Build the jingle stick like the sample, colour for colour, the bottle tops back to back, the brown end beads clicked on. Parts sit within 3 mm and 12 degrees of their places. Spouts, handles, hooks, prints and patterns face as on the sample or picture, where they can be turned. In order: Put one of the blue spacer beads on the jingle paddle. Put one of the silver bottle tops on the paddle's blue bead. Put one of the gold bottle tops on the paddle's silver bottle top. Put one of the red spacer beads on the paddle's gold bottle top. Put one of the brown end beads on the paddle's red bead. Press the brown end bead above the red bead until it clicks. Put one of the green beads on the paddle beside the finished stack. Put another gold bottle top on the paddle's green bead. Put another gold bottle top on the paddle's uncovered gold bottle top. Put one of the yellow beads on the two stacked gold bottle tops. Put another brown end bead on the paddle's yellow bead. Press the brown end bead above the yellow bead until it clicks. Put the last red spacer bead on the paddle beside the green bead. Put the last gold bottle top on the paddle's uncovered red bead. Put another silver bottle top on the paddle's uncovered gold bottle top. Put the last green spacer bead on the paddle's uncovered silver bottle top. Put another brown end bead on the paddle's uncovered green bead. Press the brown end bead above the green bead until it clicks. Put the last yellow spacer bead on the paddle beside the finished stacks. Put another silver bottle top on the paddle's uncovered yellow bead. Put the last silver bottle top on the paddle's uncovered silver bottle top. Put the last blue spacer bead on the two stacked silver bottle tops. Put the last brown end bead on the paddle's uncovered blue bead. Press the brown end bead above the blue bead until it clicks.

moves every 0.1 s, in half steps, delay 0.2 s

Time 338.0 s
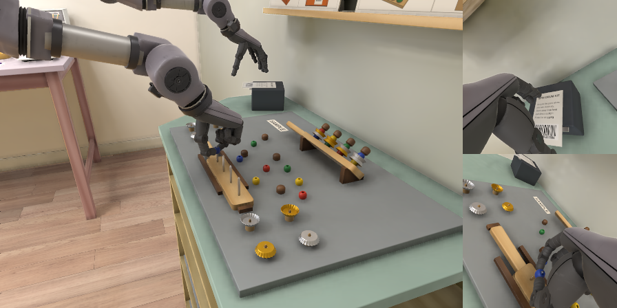C527 R489577402500600500573500568003t515532608i522557609m505544565r488542558l472539552e401496363 L512556516500600500410500456096t515512623i526395624m505394625r484394622l460398603e409489505

R500514500
hold
hold
hold
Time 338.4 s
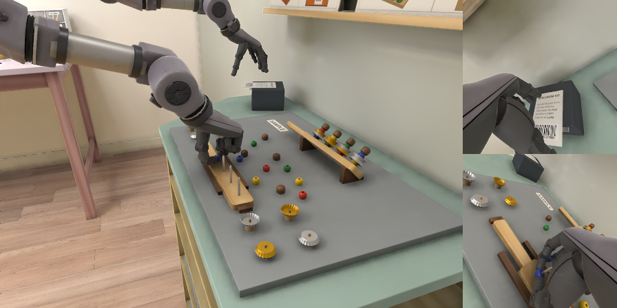C527 R489581402500600500573500568003t515532608i522557609m505544565r488542558l472539552e402498366 L512555516500600500410500456096t515512623i526395624m505394625r484394622l460398603e409489505

R500502500t501502499i500498499
Rt500501500i500499500
Rt500499500i500501500
Rt500499500
Rt500499500i500501500
Rt500498500i500501500
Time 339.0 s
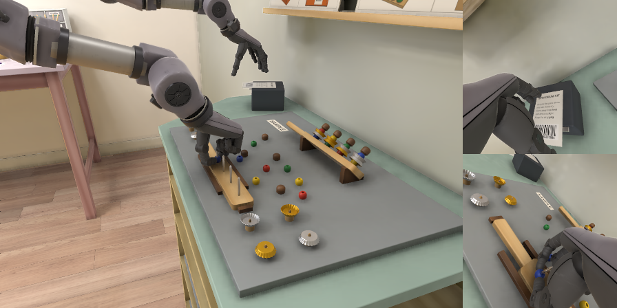C527 R489582402500600500573500568004t515532608i522557610m505544565r488542558l472539552e402498366 L512555516500600500410500456096t515512623i526395624m505394625r484394622l460398603e409489505

R500490500t500495500i500506500
R498478501t500492500i501510500m500499505r500499504l500499504
R495460507t500490501i501512500m500499507r500499505l500499505
R492450521t500490501i501512500m500499507r500499506
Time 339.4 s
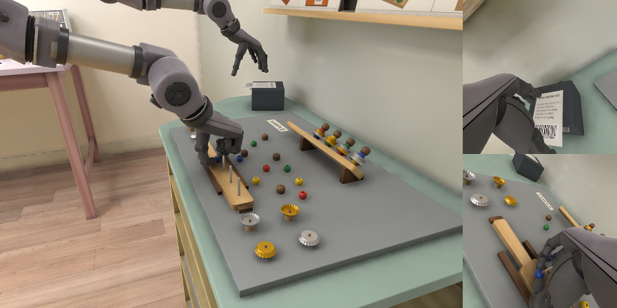C527 R489581402500600500573500568008t515529608i522559610m505544565r488542558l472539552e402498366 L512555516500600500410500456096t515512623i526395624m505394625r484394622l460398603e409489505

R481458548m500500505r500499505l500499504
R472476577t500498499
R464502593i500501500
R462518597500498500500l500500501
